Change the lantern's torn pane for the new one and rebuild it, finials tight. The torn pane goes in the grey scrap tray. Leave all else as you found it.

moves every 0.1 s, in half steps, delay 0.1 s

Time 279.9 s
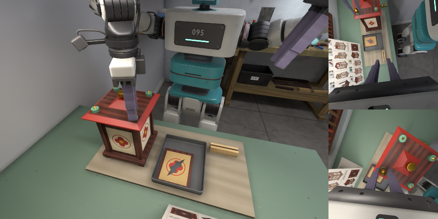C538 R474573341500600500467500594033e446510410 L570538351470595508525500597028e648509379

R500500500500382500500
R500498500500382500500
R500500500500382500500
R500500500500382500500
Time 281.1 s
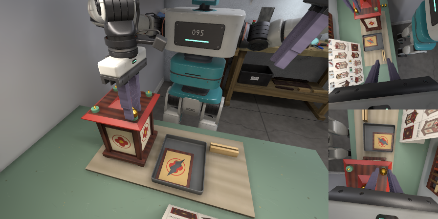C538 R474573340500600500488500401033e444517408 L570538351470595508525500597028e648509379

R500500500500380500500
R500500500501380502500
R500500500501382502500
R502500499500382500500
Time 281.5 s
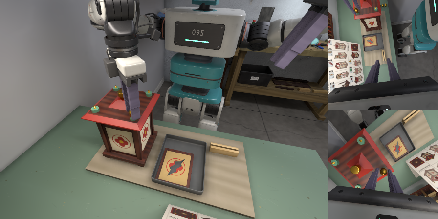C538 R474573341500600500570500428033e444519408 L570538351470595508525500597028e648509379

R500500500500382500500
R498500501500388500486e499502498
R500500500501420502500
R500500500500462500500
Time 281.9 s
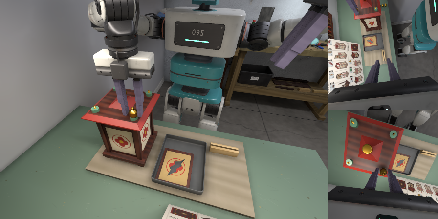C538 R474573341500600500600500497033e443520407 L570538351470595508525500597028e648509379

R500500500500514500500
R500500500500560500500
R500500500500592500500
R500500500500610500500
